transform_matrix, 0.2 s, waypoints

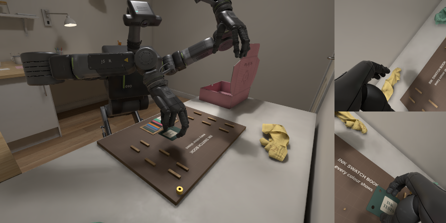R 611 -41 843, 1 -1 -100, 94 35 1, 43, tips 14 20 124, 23 77 125, 7 80 125, -10 42 56, -22 42 51. L 542 209 1067, 0 0 -100, -100 0 0, 96, tips 15 12 123, 21 -106 124, 4 -106 125, -13 -107 122, -28 -104 102. Camera 1016 -289 1121, -79 44 -42, 47 88 4
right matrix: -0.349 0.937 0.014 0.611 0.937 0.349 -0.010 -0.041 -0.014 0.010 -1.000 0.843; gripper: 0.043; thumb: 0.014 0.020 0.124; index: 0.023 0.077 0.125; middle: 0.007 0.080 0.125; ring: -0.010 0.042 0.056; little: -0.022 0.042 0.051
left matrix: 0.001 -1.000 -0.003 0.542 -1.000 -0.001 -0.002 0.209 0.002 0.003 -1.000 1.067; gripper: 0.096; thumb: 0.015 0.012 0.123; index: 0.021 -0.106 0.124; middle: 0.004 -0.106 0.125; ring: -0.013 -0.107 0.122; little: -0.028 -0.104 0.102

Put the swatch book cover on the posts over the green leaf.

right matrix: -0.350 0.937 0.007 0.562 0.937 0.350 -0.011 -0.024 -0.012 0.003 -1.000 0.845; gripper: 0.028; thumb: 0.016 0.035 0.121; index: 0.023 0.072 0.124; middle: 0.006 0.072 0.123; ring: -0.010 0.043 0.056; little: -0.021 0.042 0.052
left matrix: 0.001 -1.000 -0.002 0.542 -1.000 -0.001 -0.001 0.209 0.001 0.002 -1.000 1.067
